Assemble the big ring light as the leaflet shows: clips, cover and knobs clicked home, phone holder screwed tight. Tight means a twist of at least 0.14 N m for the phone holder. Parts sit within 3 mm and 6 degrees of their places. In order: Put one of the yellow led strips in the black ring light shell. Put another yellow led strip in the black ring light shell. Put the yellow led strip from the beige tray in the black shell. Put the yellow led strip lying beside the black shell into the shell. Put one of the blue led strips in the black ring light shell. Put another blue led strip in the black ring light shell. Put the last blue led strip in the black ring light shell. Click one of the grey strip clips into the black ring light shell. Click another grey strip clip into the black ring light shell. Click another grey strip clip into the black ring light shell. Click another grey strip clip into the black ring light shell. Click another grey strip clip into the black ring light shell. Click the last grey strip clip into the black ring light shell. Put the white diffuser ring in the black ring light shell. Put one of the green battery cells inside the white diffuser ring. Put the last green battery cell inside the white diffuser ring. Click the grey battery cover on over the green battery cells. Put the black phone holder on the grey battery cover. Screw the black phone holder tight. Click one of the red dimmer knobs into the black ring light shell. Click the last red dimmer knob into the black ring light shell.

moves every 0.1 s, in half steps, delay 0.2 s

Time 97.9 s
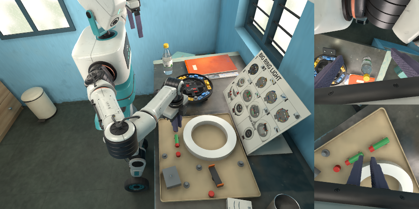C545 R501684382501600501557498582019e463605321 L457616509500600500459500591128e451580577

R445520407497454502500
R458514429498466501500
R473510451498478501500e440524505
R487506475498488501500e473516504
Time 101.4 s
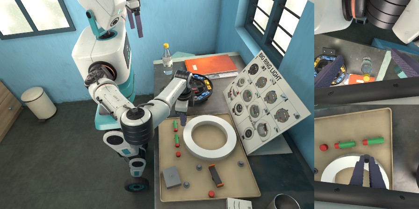C545 R513681394499600499526501596013e477600331 L457616509500600500459500591128e451580577

R578484604502508499500
R581484605500508497500
R580486603502508496500
R578486601502508496500
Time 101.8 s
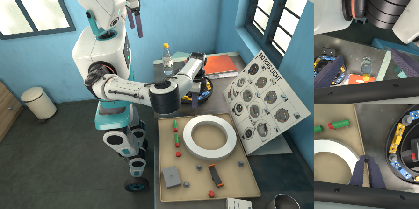C545 R529678418499600499532501595013e496597353 L457616509500600500459500591128e451580577

R575490594500508497500
R567496582500508497500
R547508557
R530514533502502496500
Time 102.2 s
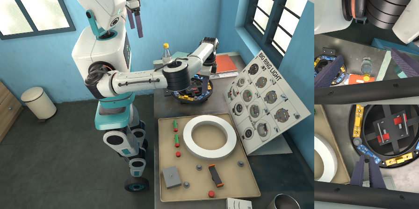C545 R546675440499600499538501592013e505598379 L457616509500600500459500591128e451580577

R518512512
hold
hold
hold
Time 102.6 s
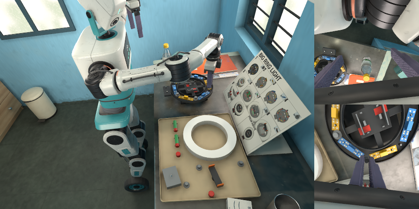C545 R552677449500600500541500591013e507601390 L457616509500600500459500591128e451580577

hold
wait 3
R500510497
R500520497
R500522500
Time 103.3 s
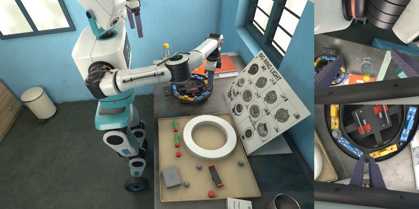C545 R553677449500600500541500591013e507601390 L457616509500600500459500591128e451580577

R500520500
R500518500
R502518499
R500510500
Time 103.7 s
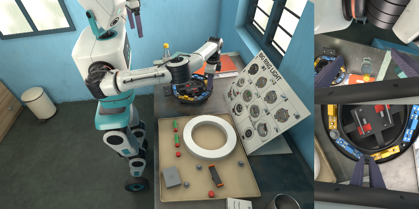C545 R553681449500600500540500591013e507603390 L457616509500600500459500591128e451580577

R502508499
R500508497498500501500
hold
hold
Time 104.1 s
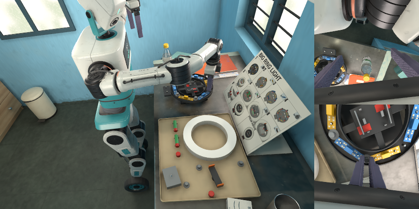C545 R553682449500600500541500591013e507604390 L457616509500600500459500591128e451580577

R502502499
R502498499
hold
hold
R500496497500500500515
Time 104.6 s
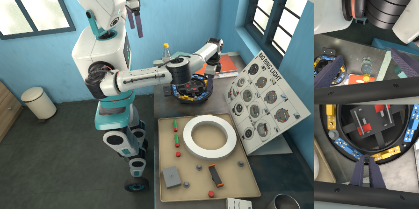C545 R553682449500600500541500591013e507604390 L457616509500600500459500591128e451580577

R500496497500500500506
hold
hold
hold
hold
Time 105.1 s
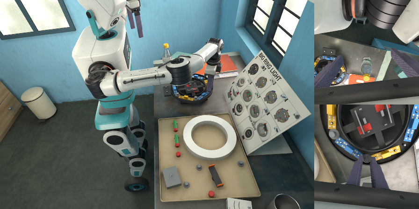C545 R553682449500600501541500591019e507604390 L457616509500600500459500591128e451580577

hold
hold
R500502503
hold
hold
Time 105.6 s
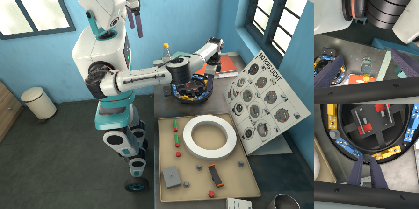C545 R553682449500600500541500591019e507604390 L457616509500600500459500591128e451580577

R498500501
hold
R500498500
R500488500
R500476497
